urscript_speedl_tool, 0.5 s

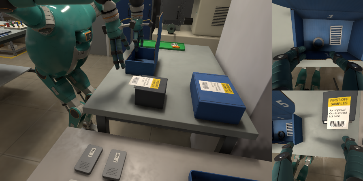R -42 246 652, 28 95 12, -16 17 -97, 126, tips 0 -75 146, 12 74 147, -12 74 147. L 21 293 925, 8 100 -2, -22 0 -97, 63, tips 0 41 146, 12 -40 147, -12 -39 147. Base. Camera 1246, 2 54 84, 100 -3 0

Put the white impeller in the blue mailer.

speedl(in_tool([0.000, 0.000, 0.000, 0.00, 0.00, 0.00]), a=5) # right
rq_move(0) # right
set_thumb([0.000, 0.000, 0.000]) # right
set_index([0.000, 0.000, 0.000]) # right
set_middle([0.000, 0.000, 0.000]) # right
speedl(in_tool([0.029, -0.245, -0.046, -0.02, -0.04, 0.66]), a=5) # left
rq_move(126) # left
set_thumb([0.000, 0.000, 0.000]) # left
set_index([0.000, 0.000, 0.000]) # left
set_middle([0.000, 0.000, 0.000]) # left
set_base([0.000, 0.000, 0.000])
